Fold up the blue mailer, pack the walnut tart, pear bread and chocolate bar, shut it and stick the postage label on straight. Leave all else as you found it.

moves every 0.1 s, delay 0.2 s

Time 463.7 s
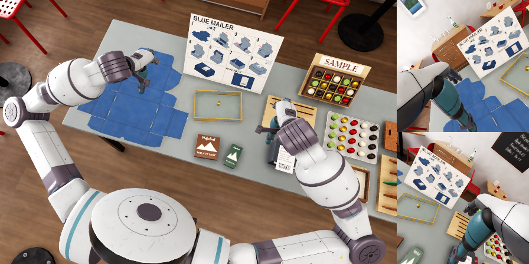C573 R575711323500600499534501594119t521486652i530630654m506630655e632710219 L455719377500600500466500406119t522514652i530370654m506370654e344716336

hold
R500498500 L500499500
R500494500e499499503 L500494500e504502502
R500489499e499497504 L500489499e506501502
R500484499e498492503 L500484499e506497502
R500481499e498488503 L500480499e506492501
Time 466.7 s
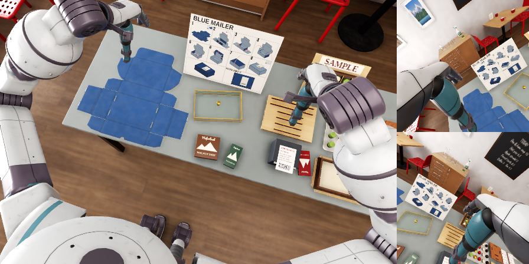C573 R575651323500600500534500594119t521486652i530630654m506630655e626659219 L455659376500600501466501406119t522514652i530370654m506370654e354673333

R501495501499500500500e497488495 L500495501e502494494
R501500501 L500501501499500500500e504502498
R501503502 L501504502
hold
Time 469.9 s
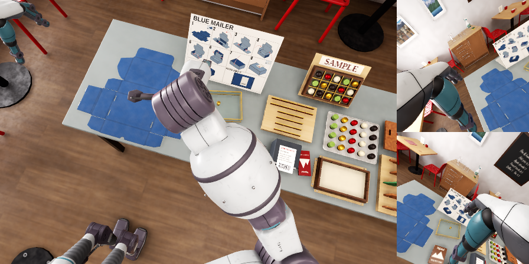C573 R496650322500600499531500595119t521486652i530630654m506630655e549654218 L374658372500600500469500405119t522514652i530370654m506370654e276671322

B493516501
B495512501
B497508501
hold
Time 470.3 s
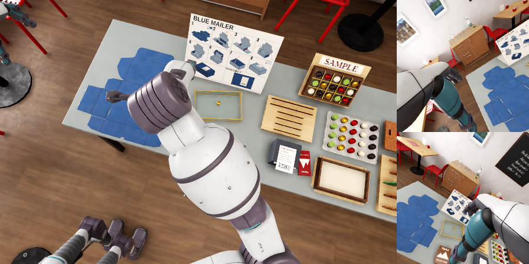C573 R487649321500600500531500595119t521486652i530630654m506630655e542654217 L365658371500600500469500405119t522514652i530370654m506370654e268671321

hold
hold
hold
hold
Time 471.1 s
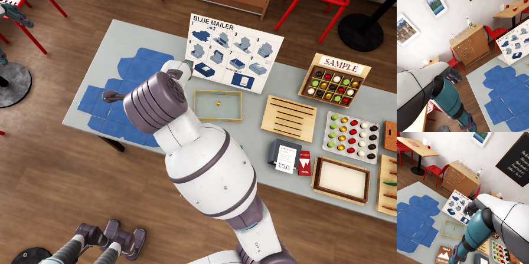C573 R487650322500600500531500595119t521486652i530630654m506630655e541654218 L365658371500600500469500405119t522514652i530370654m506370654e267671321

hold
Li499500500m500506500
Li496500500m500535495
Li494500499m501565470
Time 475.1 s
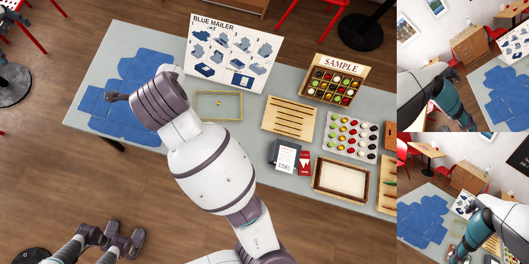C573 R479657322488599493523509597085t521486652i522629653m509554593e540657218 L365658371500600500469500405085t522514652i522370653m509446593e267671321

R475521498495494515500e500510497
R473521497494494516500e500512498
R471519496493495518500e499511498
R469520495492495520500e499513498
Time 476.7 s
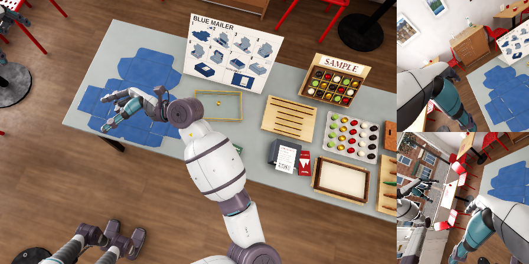C573 R433671320406500466471551581085t521486652i522629653m509554593e538681211 L365658371500600500469500405085t522514652i522370653m509446593e267671321

R513504530473516532500e496520490
R518508535468517534500e496521491
R523510540464518535500e495520491
R527519542459517537500e494520492
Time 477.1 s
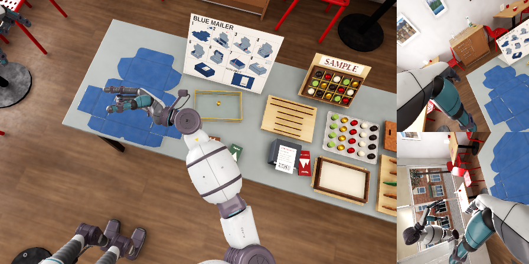C573 R438670334414450496461563567085t521486652i522629653m509554593e537689208 L365658371500600500469500405085t522514652i522370653m509446593e267671321

R530528541457516538500e494519492
R532542538455516539500e494520491
R533555533454515539500
R531566526453514540500
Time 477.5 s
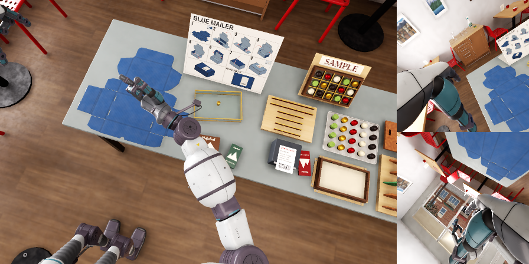C573 R455683355461428558433565535085t521486652i522629653m509554593e534697205 L365658371500600500469500405085t522514652i522370653m509446593e267671321

R527575518454514540500
R522580510454514539500
R518578505456514538500
R515568502459514537500
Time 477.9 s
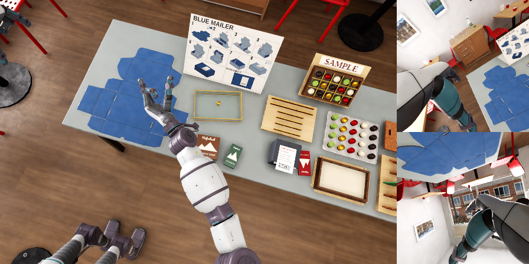C573 R466712363503464593410539518085t521486652i522629653m509554593e531705201 L365658371500600500469500405085t522514652i522370653m509446593e267671321

R513558501461514534500e493512502
R512546501464514528500e493509506
R511536499468512521500e495506509
R511526497471510515500e496504510
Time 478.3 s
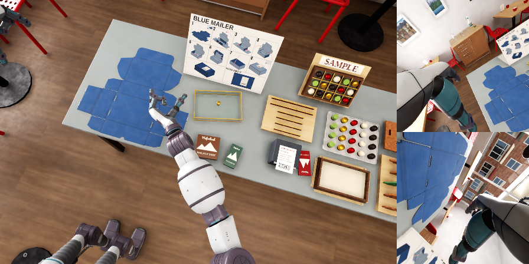C573 R473739364525525594403502525085t521486652i522629653m509554593e528710202 L365658371500600500469500405085t522514652i522370653m509446593e267671321

R507521493473507512500e497503511
R504514490475505511500e497501510
R500512487476503510500e497501510
R497508485478502510500e497501510
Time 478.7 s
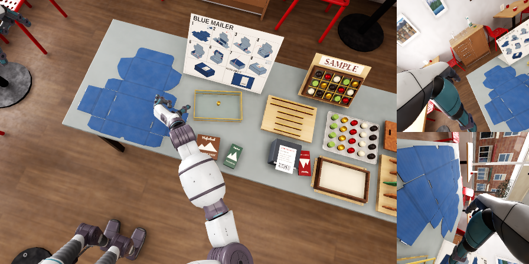C573 R477751360526563574407495537085t521486652i522629653m509554593e527711206 L365658371500600500469500405085t522514652i522370653m509446593e267671321

R494506483479501509500e497501510
R493502481480499509500e497500510
R492498481481498509500e497500510
R491496480482498508500e497500510
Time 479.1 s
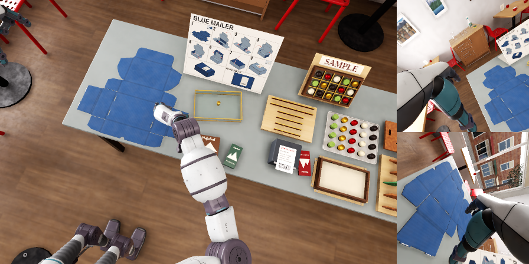C573 R473754351514587548408492539085t521486652i522629653m509554593e526712209 L365658371500600500469500405085t522514652i522370653m509446593e267671321

R490495480483497507500e497500509
R491492482485496507500e498500509
R492491483486496507500e498500508
R493492483487496506500e498501507
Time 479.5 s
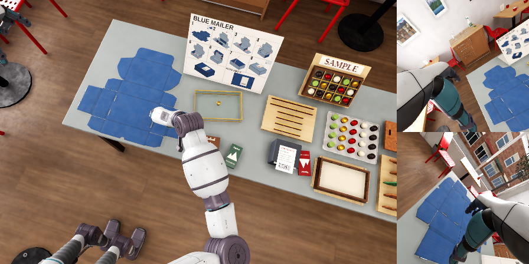C573 R469752343503595530408491537085t521486652i522629653m509554593e525712212 L365657371500600500469500405085t522514652i522370653m509446593e267671321

R494490485489496506500e498499506
R494491486490496505500e498500506
R495491487492496504500e498500505
R496493489493496503500e498500504
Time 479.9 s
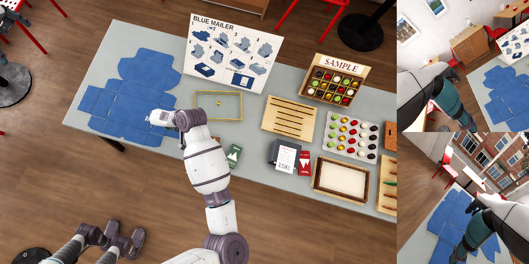C573 R465748335492599513406488533085t521486652i522629653m509554593e524712215 L365658371500600500469500405085t522514652i522370653m509446593e267671321

R498493492494497503500e499500504
R498494494495498503500
R499496495497498502500
R499497497
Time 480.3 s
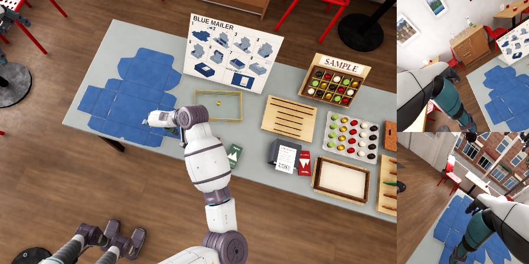C573 R464746331487599506406486530085t521486652i522629653m509554593e524712216 L365658371500600500469500405085t522514652i522370653m509446593e267671321

R500499498499500500500
hold
hold
hold
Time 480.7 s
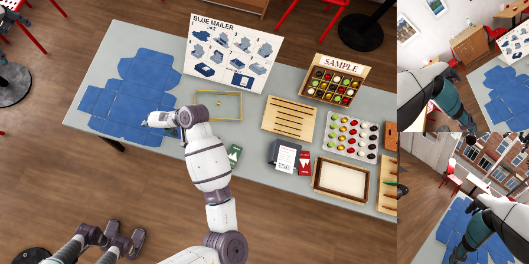C573 R464745330487599504406486530085t521486652i522629653m509554593e524712216 L365658371500600500469500405085t522514652i522370653m509446593e267671321

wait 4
R492517493500500499500t500502501i500491502 L511520495500509500500t500498501i500510502
R485535486499500498500t500506501i500487502 L522541491500519500500t500494501i500513502
R485549486499499497500t500509501i500485501 L527554488500523500500t500491501i500515501
R492548493t500511501i500488500 L527550488500523499500t500489501i500512500
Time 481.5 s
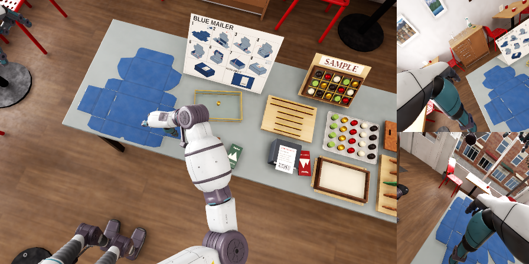C573 R462750328488599504405487530082t521487652i522625654m509554593e523714214 L368663370500600500462500408082t522513652i522376654m509446593e266676319

R496550497499500498500t500511501i500489500 L527550487500523499500t500489501i500510500
R499548499i500490497 L527551487500523499500i500510498
R499530500t500504499i500489492 L527551486500524499500t499496499i500511492
R501511500t499506499i501490486 L526551486500524499500t500494499i502511486e501524490
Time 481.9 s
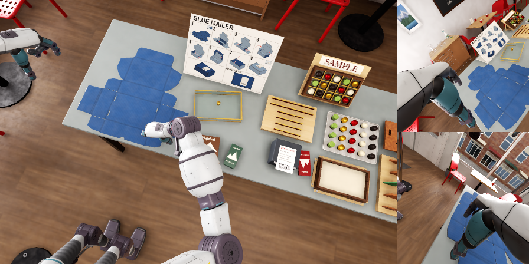C573 R458771325491600502405491529060t522501654i522608654m509554593e519721212 L379684364500600500434500425060t522499654i522392654m509446593e266687316

Rt500509500i503491484 L525551485500523499500t500491499i503509483e503523491
Rt500509498i501497492 L525551485500523499500t500491499i501503492e506524492
Rt500509494i501496495 L525553485499523499500t500491494i501503495e509526494
Rt501510486i500497498 L525550486500523499500t501490487i500503498e511524495
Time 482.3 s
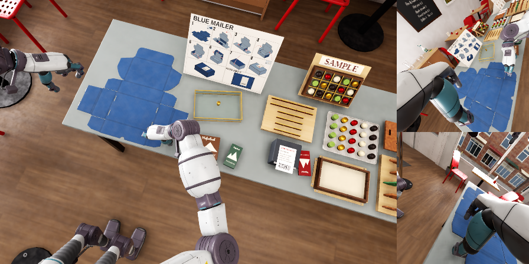C573 R459776325491600502405491529045t521508654i524593638m509554593e518722212 L390705358500600501413500451045t522491653i524407638m509446593e268697312

Rt503511482 L524551485500523499500t503489481e513523495
Rt502510485 L524550484500523499500t502490485
Rt500503500i501496499m500500499 L523551485500523499500t500497500i501504499m500500499
Rt499498501i500499500m500500499 L522551485499523499500t499502501i500501500m500500499
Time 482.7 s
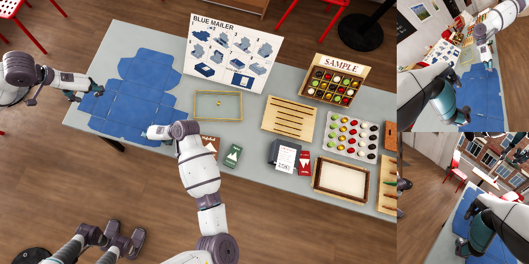C573 R459776325491600502405491530028t524524636i525591635m509554593e518722212 L401729351501600500401501487028t524476635i525409635m509446593e274707311

Rt500501498m500499500 L519551486500522499500t500499498m500501500
R500500500t500502497i500498499m500500499 L516553488500521500500t500498498i500502500m500500499
Rt501507498i501494498m500500496 L511554491500517500500t501493498i501506498m500500496
Rt501500498i500501500m500500501 L507554494500511500500t501500498i500499500m500500501
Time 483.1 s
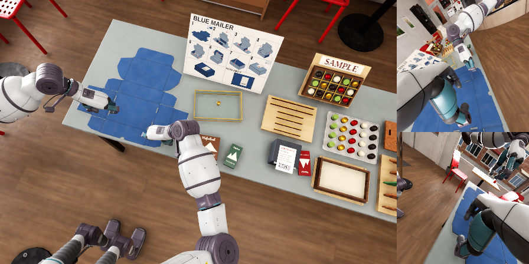C573 R458776325491600502405491530026t524525635i525589635m509554593e518722212 L409750345501600500402501520026t524475635i525411635m509446593e283716309

Rt500500498m500500502 L502555497t500500498m500500502
Rt500498499 L501551498
L499533500
L500512500
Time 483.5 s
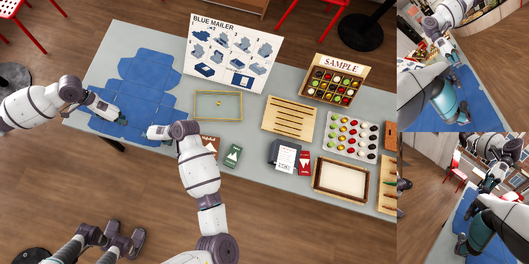C573 R458776325491600502405491530025t524526633i525589635m509554593e518722212 L411771343501600499405501530025t524474634i525411635m509446593e287724305

hold
hold
hold
hold
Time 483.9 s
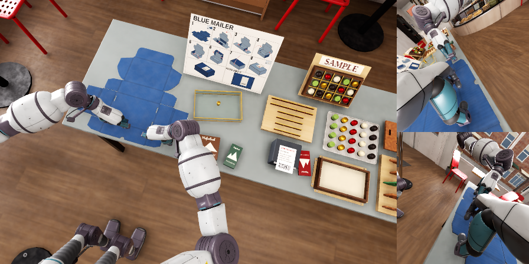C573 R458776325491600502405491530026t524526633i525590635m509554593e518722211 L411776343501600499404502529025t524474633i525410635m509446593e287725304

R500510502 L502510502500501500500e503500501
R501520504 L504520503e506504500
R500522503 L503522503
R499515502501500499500 L502516501
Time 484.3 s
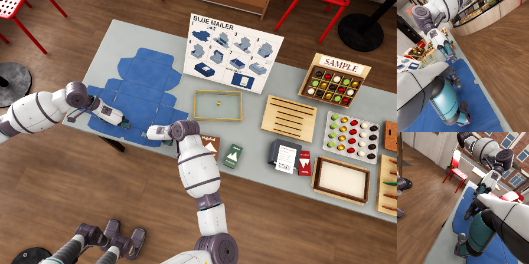C573 R458780326491600502405491530026t524526633i525590635m509554593e517723212 L412780344501600499405502530025t524474633i525410635m509446593e288725304

R499506501 L500508501
hold
Li499499502
hold
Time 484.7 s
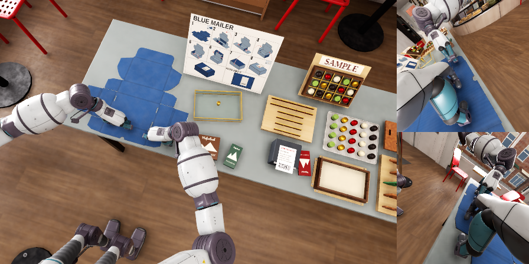C573 R458784326492600503405492529026t524526633i525590635m509554593e516725212 L413783344502600500405502530025t524473633i525411634m509446593e289726304

Lt500501501i499498502
hold
L499508500
R501501502
Li499497503
Lt500501502
hold
Li499496503
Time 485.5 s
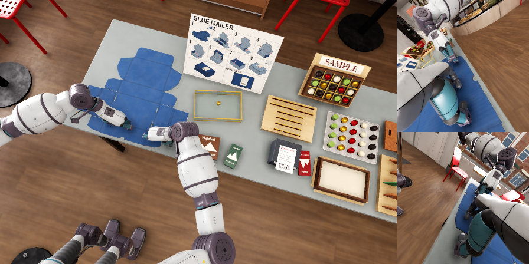C573 R458784326492600503405492530025t524526633i525590635m509554593e516725212 L413783344502600500405502530025t524473633i525411634m509446593e289727304

hold
R500503502
R500504502i500501501 Li499495503
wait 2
L499510500
Ri499502501 L499512500
Li499494503
hold
Lt501502502i499494504
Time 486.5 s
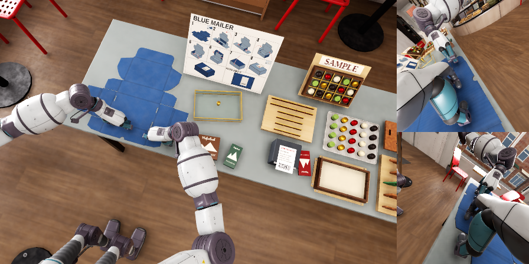C573 R458784326492600503405492529025t524526633i525589635m509554593e516725212 L413783344502600500405502530025t524473633i525411635m509446593e289727304

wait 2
Li498493504
R499503502 Lt500503502
R492502504i499503501
R484502506
R481503507
R484503506t499500500i499502501 Li498492504
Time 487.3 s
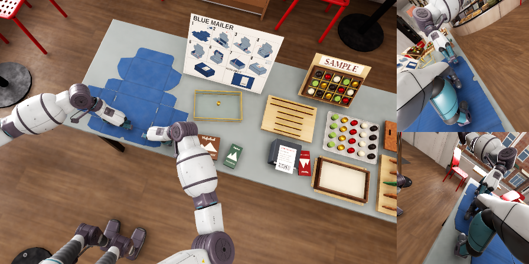C573 R455784328493600503405492530028t525524634i525591635m509554593e515726214 L413783344502600500405502530025t524474633i525411635m509446593e289727304

R487504505500500501500t499503499i500499500 L500512500500500500500
R490504504t499503499i500499500
Rt499505499i500497499m500500498 L500513499i498492504
Rm500500496
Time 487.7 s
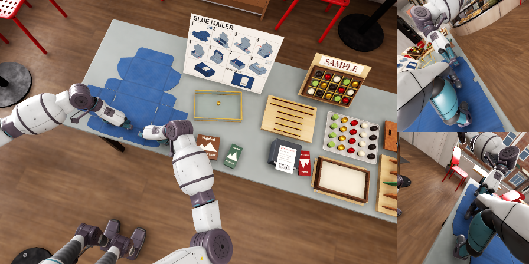C573 R453783328493600503405493530031t525521635i524591636m509554593e514726215 L413782344502600500405502530027t524475634i525410635m509446593e289727303

Ri500498499 Lt500500501
R493504503m500500496 Li498491504
R493499503500500504500
R493493503501500507500m500500497 Lt501500501
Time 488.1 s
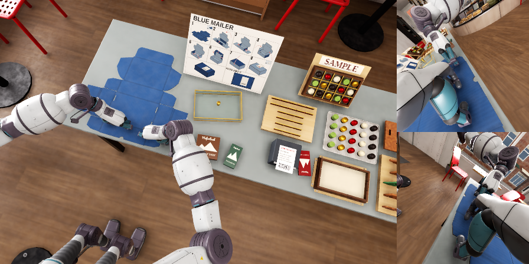C573 R453783328493600503405493530030t525521635i525589635m509554589e514726215 L413782344502600500405502530026t524475634i525410635m509446593e289727303

R492487504502500509500 Lt501500501
R490483504503500511500t500507497m500500498
R488481504504499515500e498504494 Lt501499501
R487481505504499518500m500500499 L500513499
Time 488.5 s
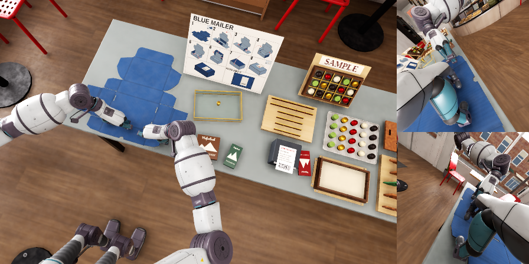C573 R451777329480598507407479529031t525521636i525589635m509555586e514727213 L412782345503600500405503530026t524475634i525410635m509446593e289727303

R485482506505500518500m500500499 L500513499500496501500i498491503
R481486506505500518500t498506499i500499500m500500498 L501513500500492501500
R478492507504500516500i500499500m500500498 L501513501500490501500
R476497509503500514500t499504500i500498499 L500512502499490501500
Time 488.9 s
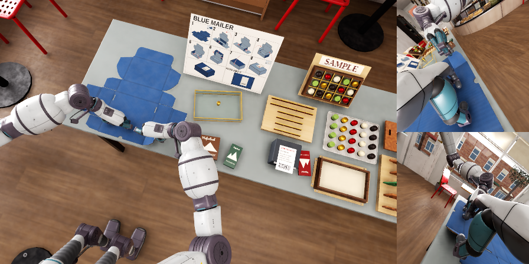C573 R445768330458590514414456527026t524526633i525589635m509555584e512730210 L412782345503600500403503524026t523474633i525409635m509446593e288727303

R478500510503500510500t500500499i500501500m500500509 L500512503500490501500
R479504508502500507500m500499509 L500512503500490501500i498494504
R481509506m500500508 L500512502500489501500t501498500i499500501m500500499
R483513506 L499512502500489501500t501496499i500504499m500500496
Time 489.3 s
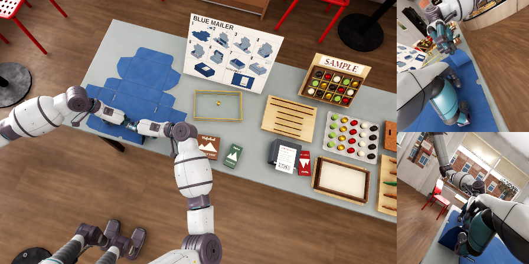C573 R436768333448584517420445525024t524527633i525589635m509554590e505737212 L413782345503600500401503513027t523474633i525407635m509446593e286728301

R485516506500500499500t501499501 L499512502500489501500t501495499i500504499
R487517506499500497500 L499512503500490501500m500500496
R490516505498500494500 Li500502501m500500496
R493516503498500493500 Lt501497501m500500496
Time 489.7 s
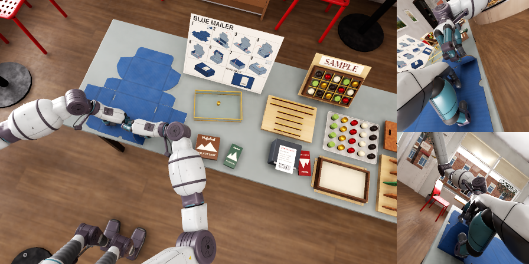C573 R430773336449584516420446525025t524526633i525589635m509554593e501740214 L413783346502600500400502498023t523472631i525412633m509446589e285729299

R495514502498500491500 L499510500500499500500t501499501m500500496
R497509502497500490500e508490509 L500508501500500500500i500499502m500500496
R505488501497500491500t500500501 L501497510500504500500t501501502m500500498
R516469499497501492500 L503486522500507500500m500500501
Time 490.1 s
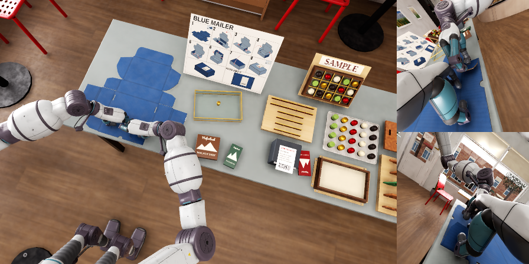C573 R428778336461591513413459527025t525526633i525589635m509554592e502738217 L413783347502600500400502497021t525471632i525413633m509445583e284730299

R531467502498501493500t499500500 L505485537501509500500t499502501m500500503
R542479506498500494500 L506493545500510500500t499502500i499498500m500500508
R546492515497499495500 L506501550500510500500m500500508
R545497527497500494500 L507501552500510500500t500501500
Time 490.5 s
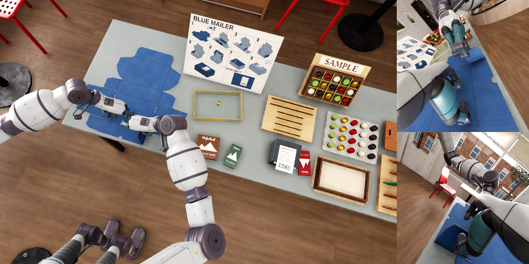C573 R442766337470595510410468528026t524526634i525590635m509554593e510729219 L415779363502600499401502511024t524473633i525411635m509446589e293725306

R540502535497500494500 L506501552500509501500
R536505539498500493500e495483536 L506503551500509501500e546479524
R532506542498500493500 L506505550501509500500
R529506545498501493500 L505508545501509500500
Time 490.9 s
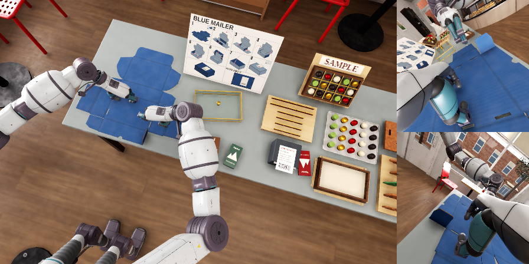C573 R457767349477597507407476529026t524526633i525590635m509554593e510723231 L418779382502600499403502523026t524474633i525410635m509446593e311718316

R527508546498501493500 L503512526
R526509546499500493500 L501511509501502501500
R522515543499500493500 L499512500
R517522538499501493500 L498510499
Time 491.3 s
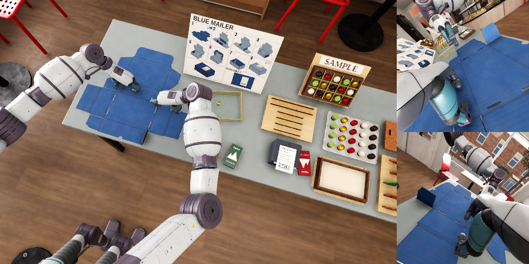C573 R470770368485599504406484530026t524526633i525590635m509554593e503715250 L420782394502600499405503531026t524474633i525410635m509446593e327712320

R510519524499501494500 L498510499
Li500501501
R502503502501500498500 L499510499
Lt500501502i500501502
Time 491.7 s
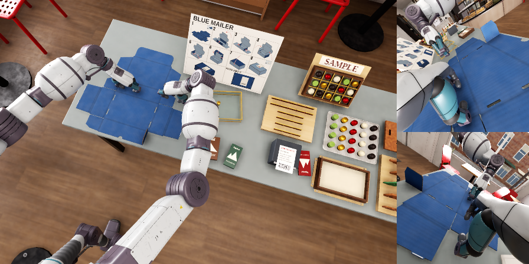C573 R475775378491600502405491530026t524526633i525590635m509554593e495710263 L420783394502600499405502531025t524473632i525409634m509446593e328712320

hold
Li500501502
R500501502
R500501502
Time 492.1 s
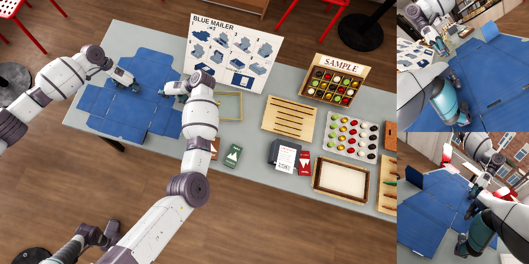C573 R475775378492600503405492530026t524526633i525590635m509554593e495710263 L420782394502600500405502531025t524474633i525410634m509446593e328712320

R500501503 Li500500502
hold
R500501502
hold
Li500500502
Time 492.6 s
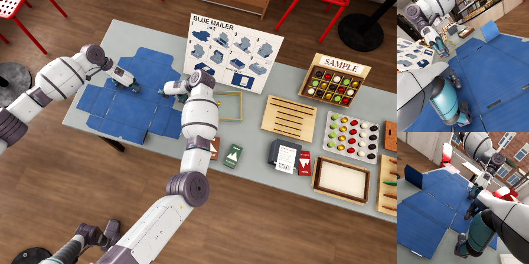C573 R475776378492600503405492530026t524526633i525590635m509554593e495710263 L420782394502600500405502531025t524474633i525410635m509446593e328712320

R499508501 Lt500501502
R495520501500501501500
R494525501
R495521502e494503502
R494511504
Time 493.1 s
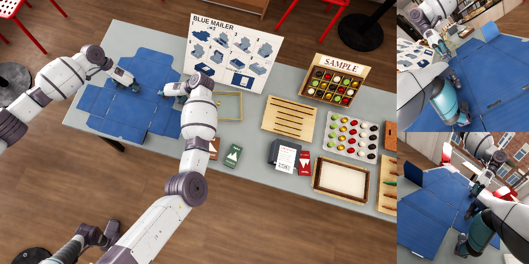C573 R473782377491600503405491531026t524526633i525590635m509554593e492713263 L420782394502600500405502531025t524474633i525410635m509446593e328713320

R487505506 Li499499502
R482504506
R482504507
R486504506
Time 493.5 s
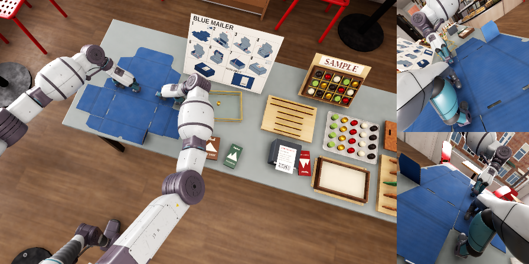C573 R469784379492600503405491531026t524525633i525590635m509554593e490713265 L420782394502600500405502531025t524474634i525411635m509446593e328712320

Rt500503499 Lt500500501i499498502
R492505503 Li499496502
Rt500505498
Li499495502
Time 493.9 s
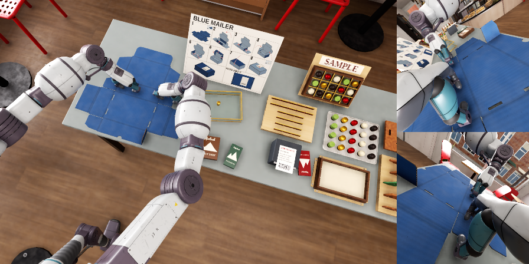C573 R468783380493600503405492531029t524523634i525590635m509554593e490713265 L419782394502600500405502531025t524474634i525412635m509446593e328712320

R493503503500501503500t500506498
R493497503501502505500t500507498 Li499494502
R492490504502503508500
R492484505503505509500t500508497 Lt500500501
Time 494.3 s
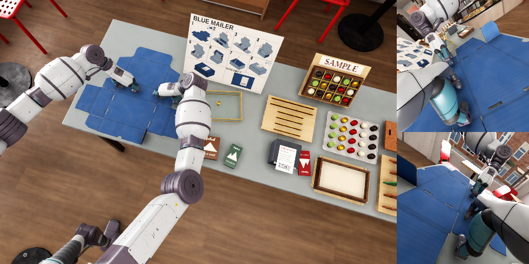C573 R467783380489599504406488533029t524523635i525590635m509554593e490714264 L419782394502600500405502531025t524474633i525412635m509446593e327712320

R490481505505507512500t500508496 Li499494503
R490480504506508515500t500509496
R488481505507509517500t500505498
R490482506508509517500t500498501 L500511499i499494503
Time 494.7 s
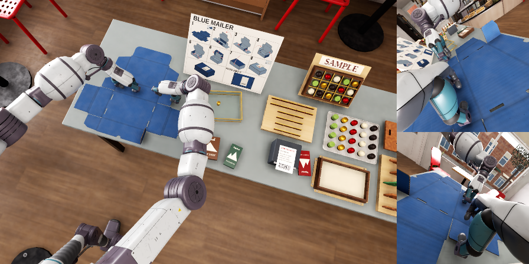C573 R463775382475596511412473540022t524530632i525590635m509554593e492718259 L419782394502600500405502531025t524473633i525411635m509446593e327712320

R487486505508507516500t500495502
R484490506507504513500e494515490
R480496507506501510500 Lt500501501
R478502508504500508500
